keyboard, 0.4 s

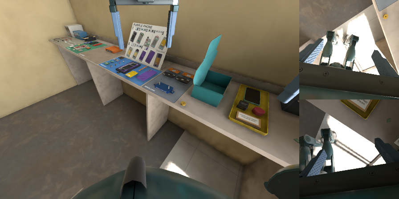R 388 173 205, 0 100 0, 99 0 10, 110. L -11 80 304, 0 100 0, 100 0 10, 110. Base. Head -6 42. Camera 1211, 0 67 74, 100 0 0

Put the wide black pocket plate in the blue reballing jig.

B 78 47 -11.1
